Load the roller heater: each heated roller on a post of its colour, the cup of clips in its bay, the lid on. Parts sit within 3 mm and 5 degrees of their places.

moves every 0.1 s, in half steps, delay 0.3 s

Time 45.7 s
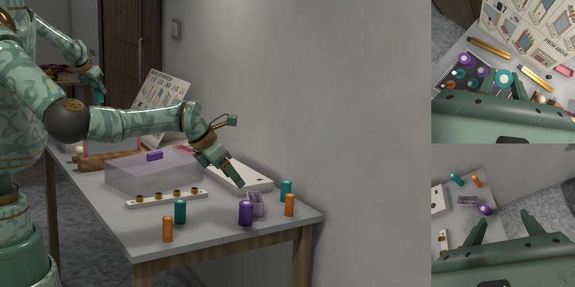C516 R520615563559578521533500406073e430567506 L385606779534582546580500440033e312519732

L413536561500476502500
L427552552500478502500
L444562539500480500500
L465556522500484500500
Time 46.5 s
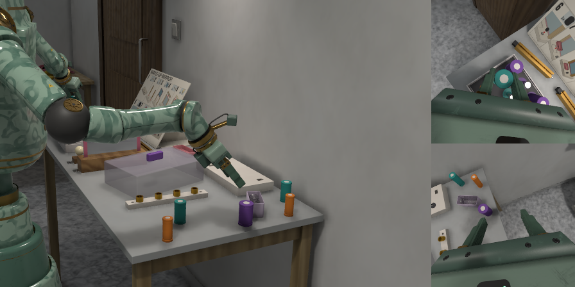C516 R520615563559578521533500406073e430567506 L354622800519582554595499468033e312523733

hold
hold
L502506500
L502514500
L502518500
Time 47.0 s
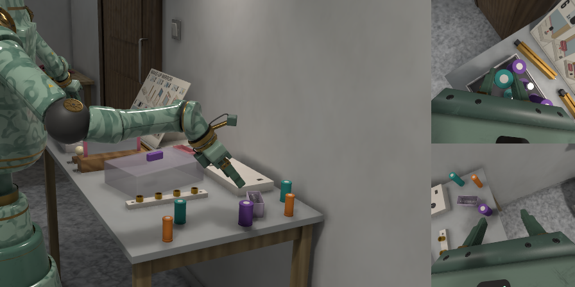C516 R520615563559578521533500406073e430567506 L354624800518582554595500469033e314525734

L500518500
L498524500
L498534498
L498542500
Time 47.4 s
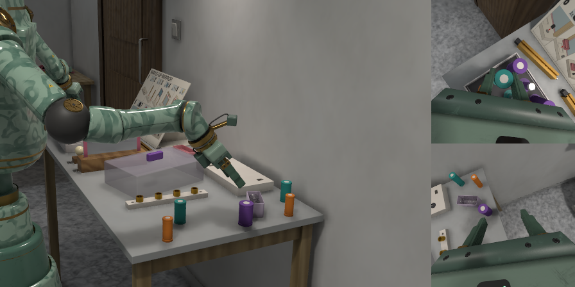C516 R520615563559578521533500406073e430567506 L355627800518582554595499469033e316526734

L498542500
L498532498500498502500
L498522498
L498512500
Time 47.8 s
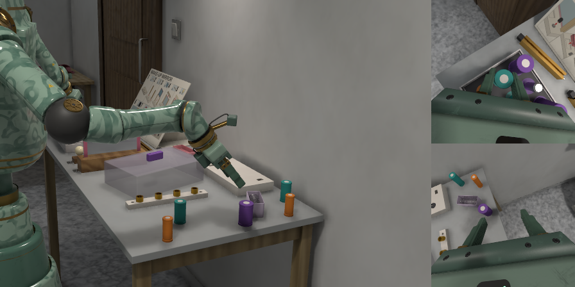C516 R520615563559578521533500406073e430567506 L355635801519582554595499468033e320531736

L498506500500500500510
L498502498500500500507
hold
L500500500
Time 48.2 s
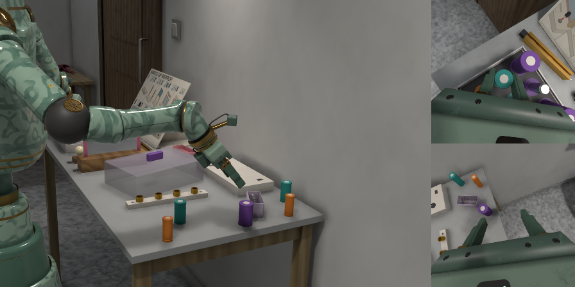C516 R520615563559578521533500406073e430567506 L355639800518582555595500469033e325533737

R498498496 L500496500
R491498482500502498500 L500480500
R484498463500504498500 L500462498
R475498439502508496500 L498444500
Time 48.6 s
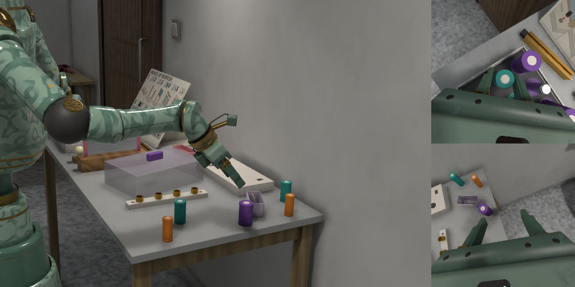C516 R520615563559578521533500406073e430567506 L354640800518582555595500469040e325533737

R468498422504510494500 L500436500
R466498424502508494500 L500458500
R470498433502508494500 L502484502
R479500449
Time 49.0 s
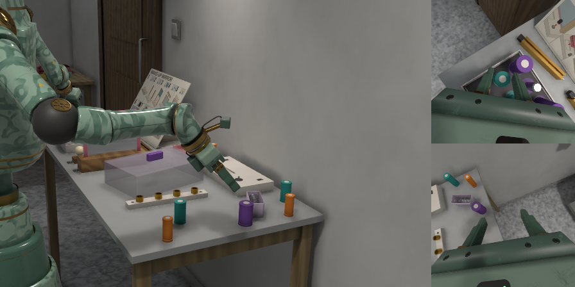C516 R516615553562576519529500404073e426566500 L354631800518582554595500469040e319529736

R486500465500504498500
R493498482500502498500
R498498494
hold
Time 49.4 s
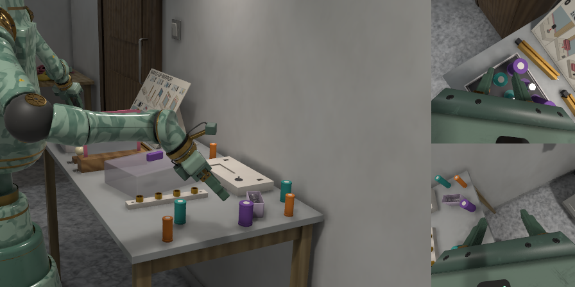C516 R510614540566574517525500403073e417561489 L354627801518582554595500469040e317526735

hold
B500500502
B502502508
B504504518
R500500502 B507506528
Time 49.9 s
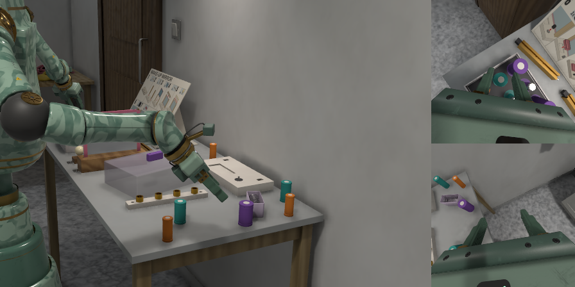C516 R510614539566573516524500403073e416560487 L354627801518582554595500469040e317526735

B509509538
B510511546
B512512553
B513514560
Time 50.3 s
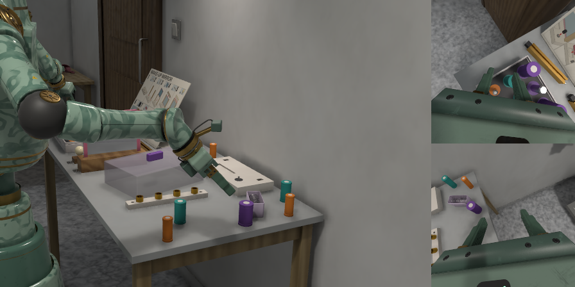C516 R515614551565573521530500405073e422560492 L343627803514582555597500475040e312526735

B515516567
B516517571
B517518576
B517519579
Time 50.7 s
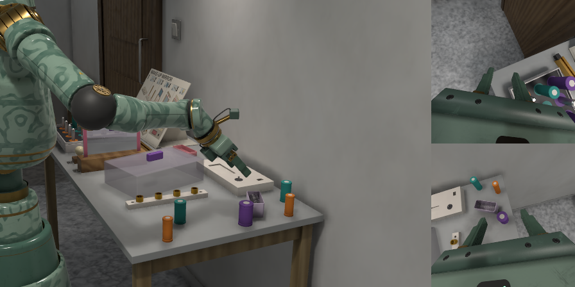C516 R524615587561573531546500411073e442560512 L313627806505582557600500492040e294526734

B517520582
B517519581
B518519582
L500500498 B518519579
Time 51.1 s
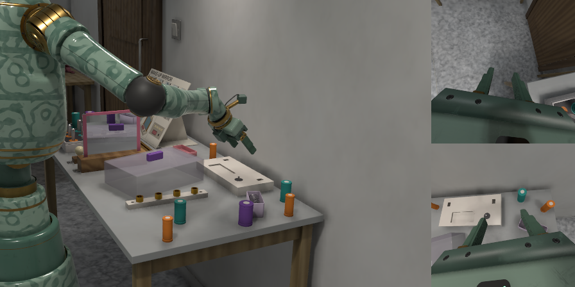C516 R528615637552573544565500424073e464560545 L272627803492582557599500515040e270526728

B517519577
B516518573
B515516569
B514514563
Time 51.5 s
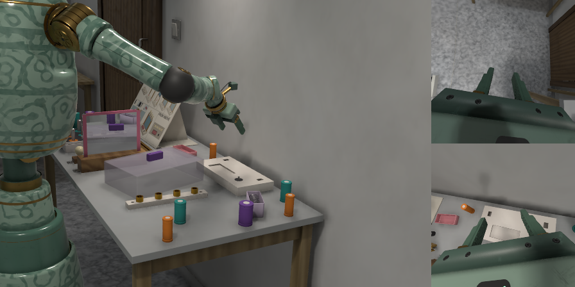C516 R519615689540573555581500441073e479560584 L231627789478582553593500538040e247526716

B512513554
B510511547
B509509539
B507507530
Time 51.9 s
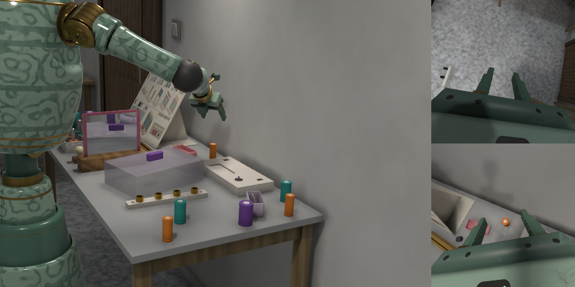C516 R501615730528573562591500459073e484560620 L199627770468582548583500556040e229526701

B505505521
B502502511
hold
hold
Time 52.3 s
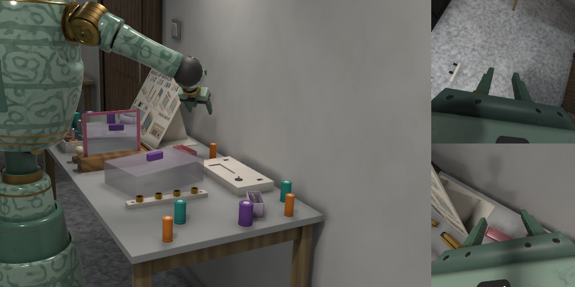C516 R489615750521573565595500469073e483560642 L184627757463582544577500564040e221526691

hold
hold
hold
hold
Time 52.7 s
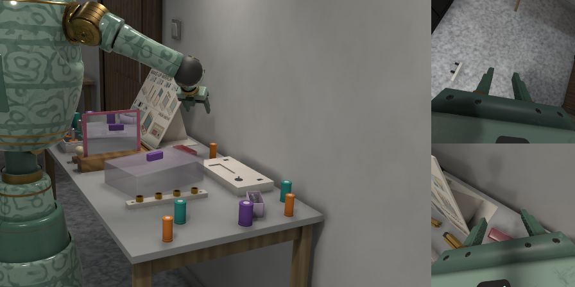C516 R488614752520573565595500470073e483560645 L183627755463582544576500565040e219526689

L528498499500506500500
L558500497500512500500
L584500494500518500500
L604498493500522500500
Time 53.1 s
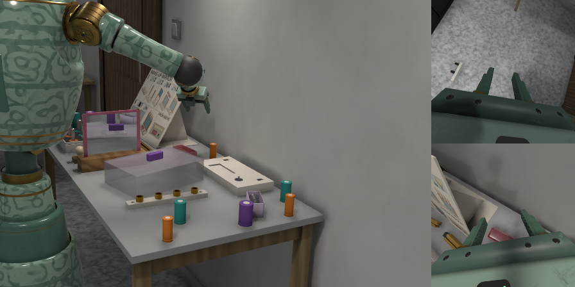C516 R488614752521573565595500470073e483560645 L184627755463582544576500565040e219526689

L614500492500526500500e497504472
L616500494500526498500
L616500494500528498500
L616502492500528500500
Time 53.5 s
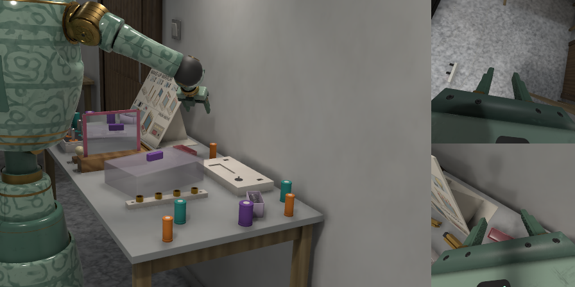C516 R488614752521573565595500470073e483560645 L203627754469582548585501553040e219525684

L616500492500530500500
L614500492500530498500
L614500492500530498500
L614500492500530498500
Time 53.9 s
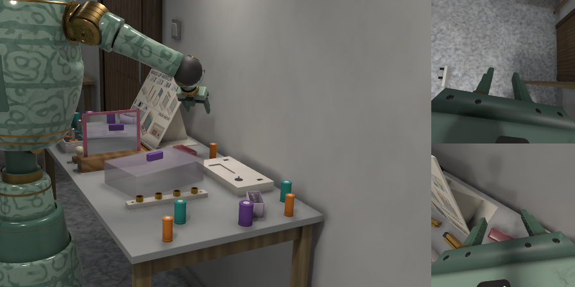C516 R488615752521573565595500470073e482560645 L228627753479582554594501535040e219526683

L614500492500530500500
L614500490500530500500
L616500490500532498500
L616500490500532498500
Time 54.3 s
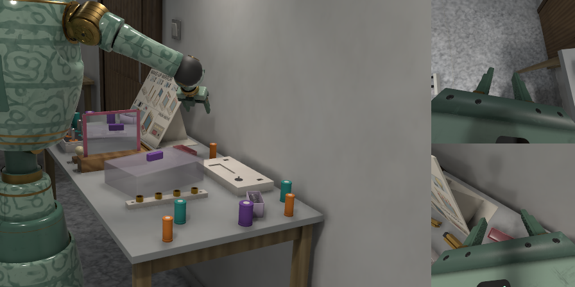C516 R488614752521573565595500470073e482560645 L252627752492582557599500513040e219528689

L614500490500532500500
L616500492500532500500
L614500490500532500500
L614500488500532500500
